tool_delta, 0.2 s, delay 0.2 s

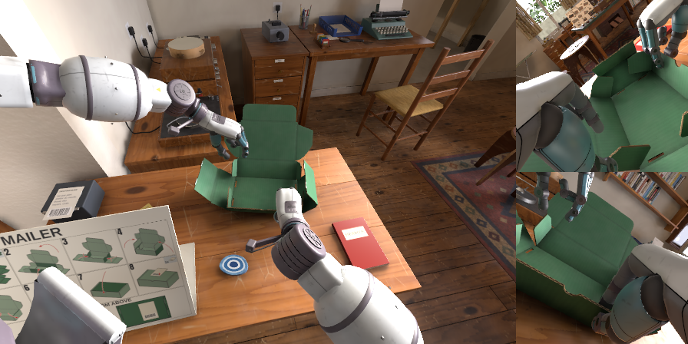R 77 608 378, 3 93 38, 10 -38 92, 0, tips 21 49 153, 25 66 155, 9 55 79. L -80 549 569, 17 98 2, -98 17 6, 24, tips 21 -28 154, 22 -90 155, 8 -54 93. Base. Head 29 48. Camera 1437, 0 75 66, 100 0 0

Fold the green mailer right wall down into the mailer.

R500499506501500500500t504526489i505473488m500500500 L500506534500500500488t500492500i501509500m500500500 B500500500 E499499
